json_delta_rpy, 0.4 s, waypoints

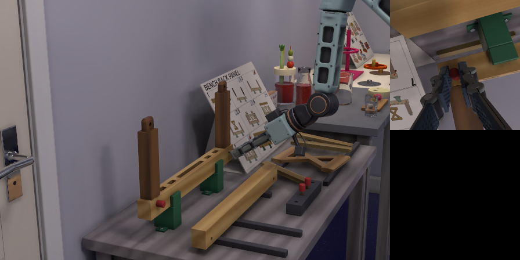R 569 -75 855, 83 6 -56, -7 100 0, 14. Base. Camera -190 1494 1419, 48 -83 -28, -87 -50 -2

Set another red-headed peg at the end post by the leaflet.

{"arm": {"position": {"x": 6.9, "y": 0.9, "z": 1.0}, "rotation": {"roll": -0.1, "pitch": -0.9, "yaw": 0.2}, "grip": 0.00}}
